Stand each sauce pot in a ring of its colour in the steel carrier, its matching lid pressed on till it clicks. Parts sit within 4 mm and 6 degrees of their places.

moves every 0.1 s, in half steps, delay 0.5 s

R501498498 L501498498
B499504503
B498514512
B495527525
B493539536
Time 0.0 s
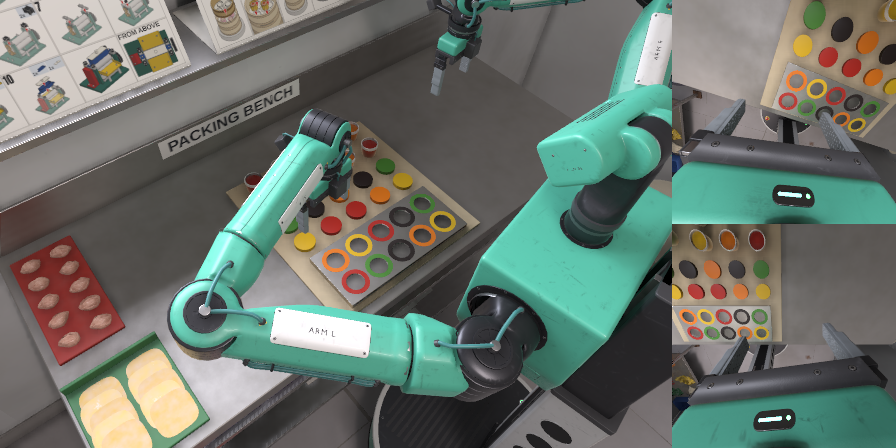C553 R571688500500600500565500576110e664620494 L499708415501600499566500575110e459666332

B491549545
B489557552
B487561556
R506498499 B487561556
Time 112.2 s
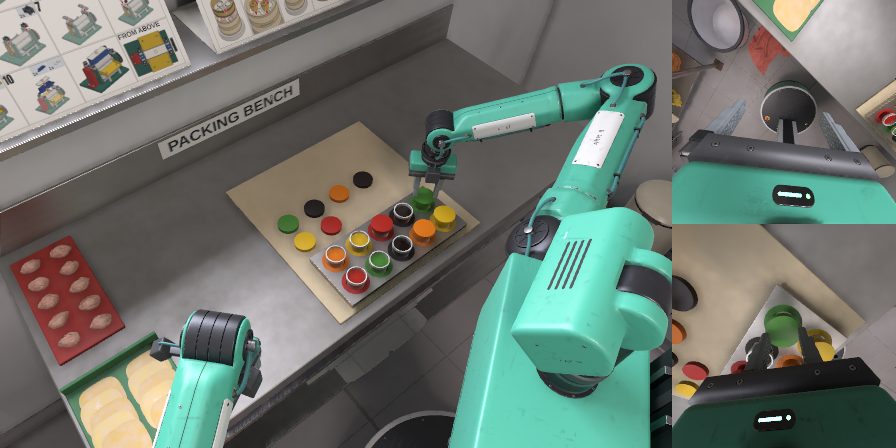C553 R566752470500600500600500490032e649660455 L466708319501600499535500594110e457666228

R499524497
R499526497500500500500
hold
hold
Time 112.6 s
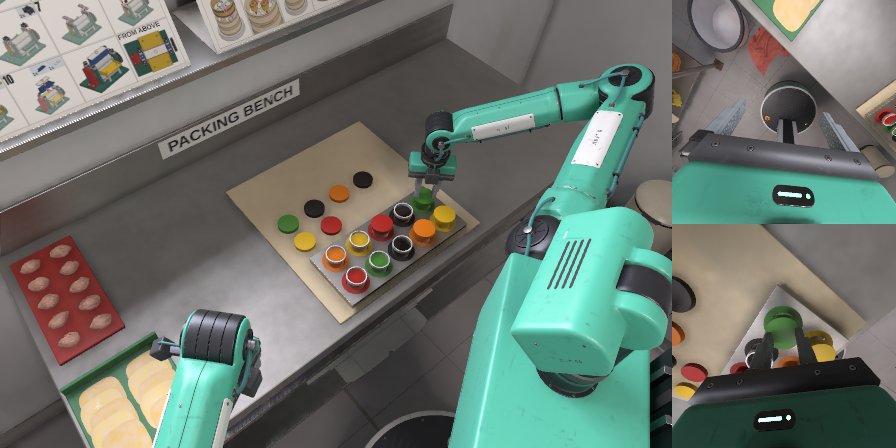C553 R566754470500600500599500490032e649660455 L466708319501600499535501594110e457666228

hold
R483496508
R463474521497500501521
R438472539
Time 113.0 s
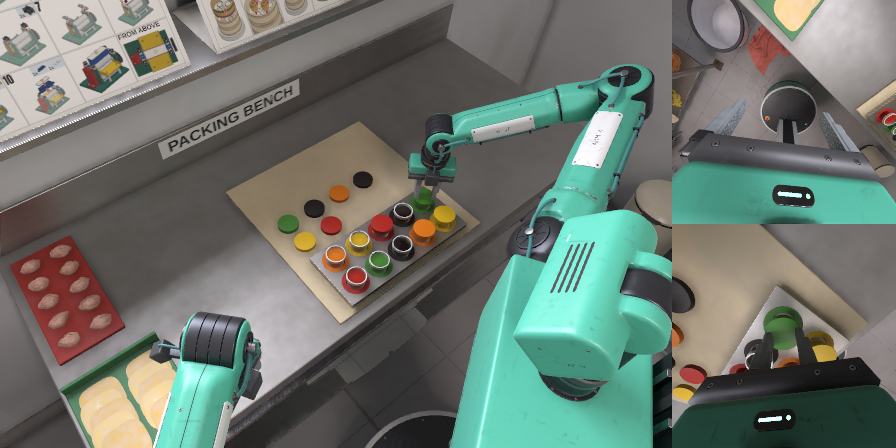C553 R566754470500600501599500490032e648661456 L466708318501600499535500594110e457666228

R425486545500500500536
R414502550502500501500
R409512554
R410516552
R415518548
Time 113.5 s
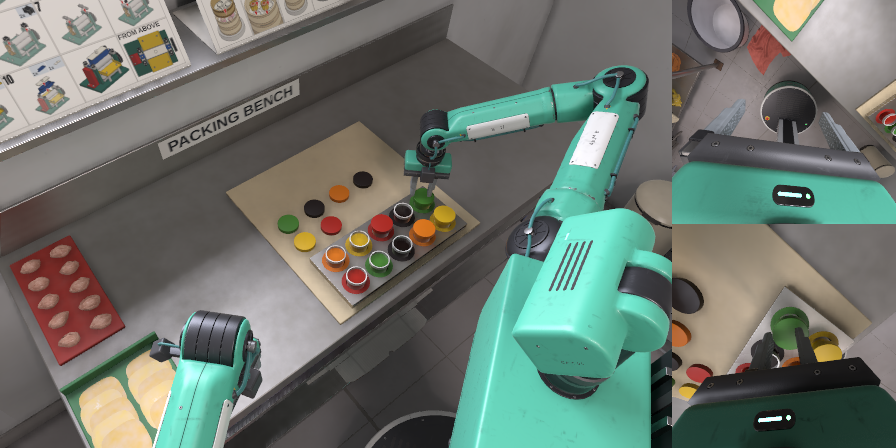C553 R562753472501600500599499490038e646663457 L466708319501600499535501594110e457666228

R429520541
R449520529
R473518516
R492516505
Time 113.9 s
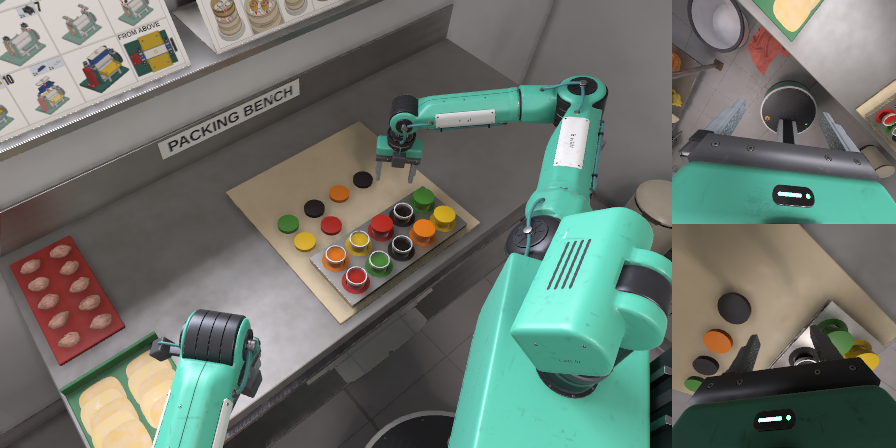C553 R544753483500600500599500490074e632677466 L466708319501600499535501594110e457666228

R501510498
hold
hold
hold
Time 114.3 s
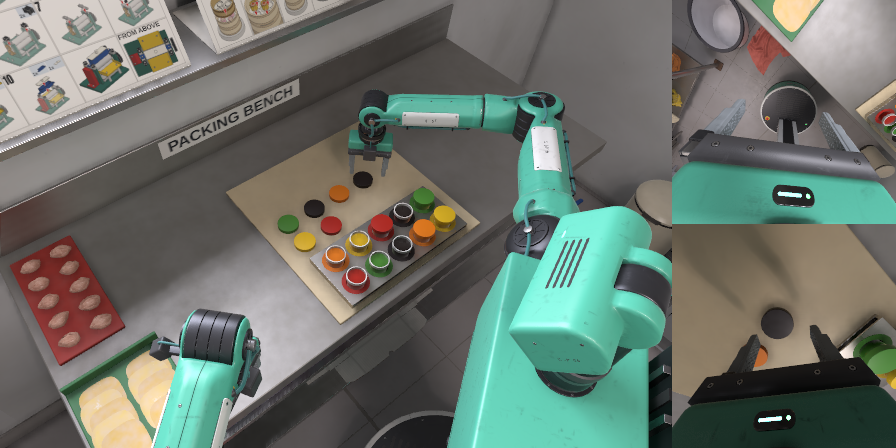C553 R529758493500600499599499490074e618690470 L466708319501600499535501594110e457666228

R502514497
R502528497
R501528498
R501518498
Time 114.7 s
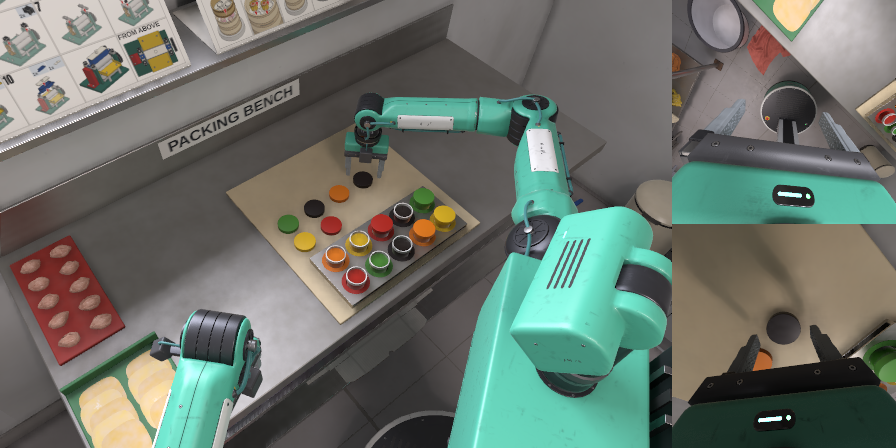C553 R527760493500600500599500490074e616692470 L466708319501600499535500594110e457666227

hold
hold
R501498498
R501498498500500500471
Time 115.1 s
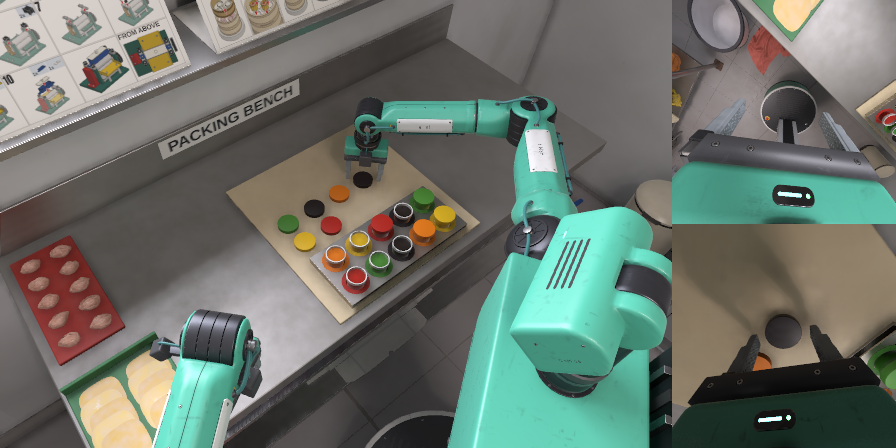C553 R528765493500600500599500490074e616693470 L466708319501600499535500594110e457666228

hold
hold
hold
R506486490
R516466479
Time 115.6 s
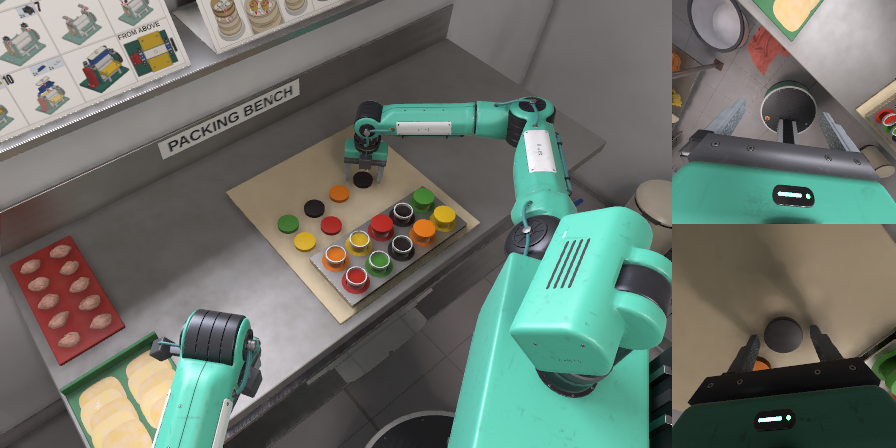C553 R528766493500600500599500490074e615693470 L466708319501600499535500594110e457666228

R529452462497500501500
R542450441492500502500
R553456424487500501500
R558462416486500500500
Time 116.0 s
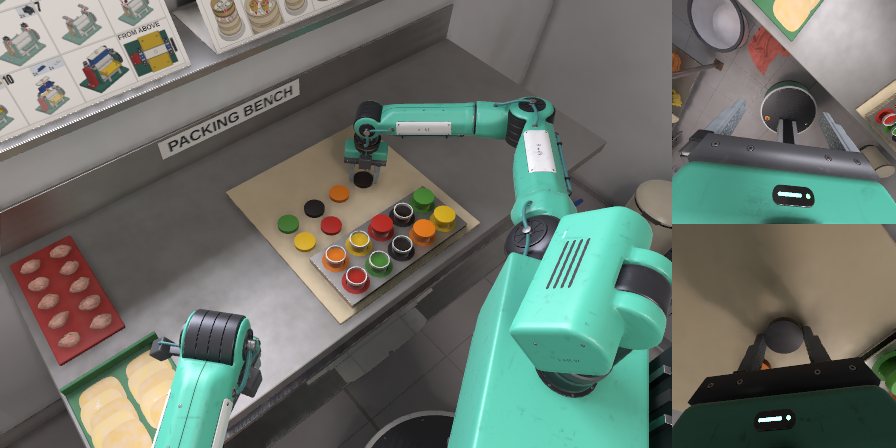C553 R528766493500600500599500490054e615693470 L466708319501600499535501594110e457666228

R561466415486500500500e554454482
R561470415486500500500e553454477
R553476424488500500500e544460478
R545486436
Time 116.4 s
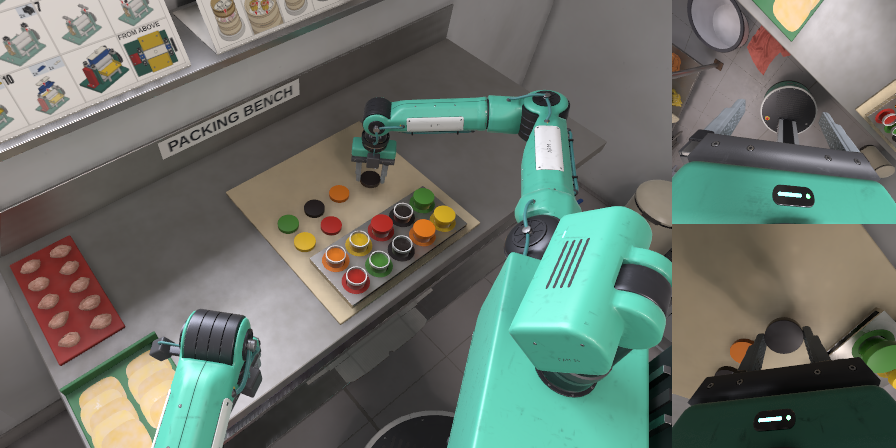C553 R533758486500600498599500490054e623686469 L466708319501600499535501594110e457666228

R529498457
R514510478
R504512493
R501508498
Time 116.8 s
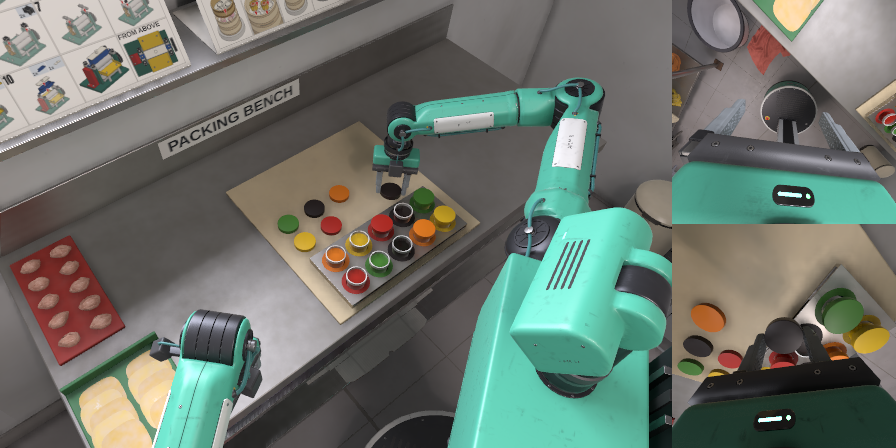C553 R545751468498599489599500490054e635675465 L466708319501600499535501594110e457666228

R501504498
hold
hold
hold
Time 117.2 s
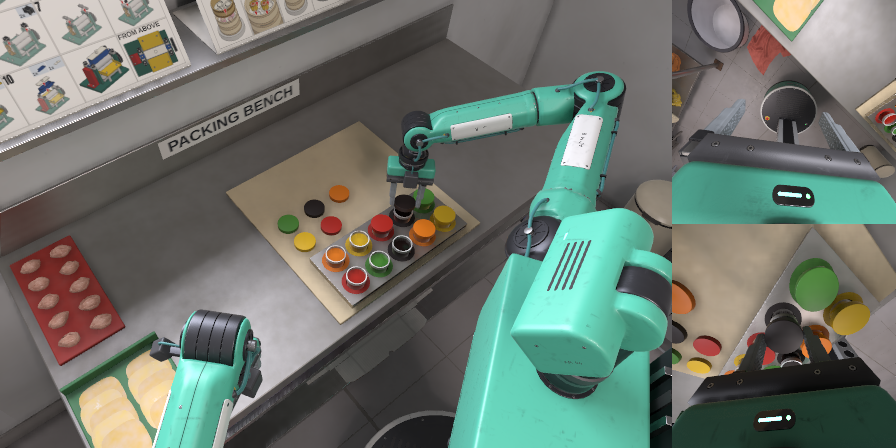C553 R551751459499599486599500490054e640670462 L466708319501600499535500594110e457666228

R500506500
R501514498
R501512491
R501504487503500502500
